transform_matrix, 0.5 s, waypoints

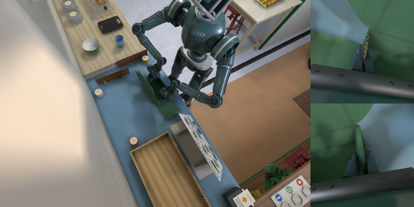R 428 -93 42, 64 -5 -76, -9 -100 -1, 20. L 475 121 27, 70 -1 -71, -2 -100 -1, 2. Base. Camera 778 457 1129, -23 -30 -93, -79 62 0
right matrix: 0.761 -0.088 0.643 0.428 -0.075 -0.996 -0.047 -0.093 0.644 -0.013 -0.765 0.042; gripper: 0.020
left matrix: 0.711 -0.021 0.703 0.475 -0.020 -1.000 -0.009 0.121 0.703 -0.008 -0.711 0.027; gripper: 0.002
base: 0.000 0.000 0.000

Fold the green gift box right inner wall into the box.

right matrix: 0.766 -0.091 0.637 0.428 -0.059 -0.996 -0.071 -0.096 0.640 0.017 -0.768 0.038; gripper: 0.008
left matrix: 0.709 -0.029 0.704 0.474 -0.033 -0.999 -0.008 0.121 0.704 -0.018 -0.710 0.016; gripper: 0.000
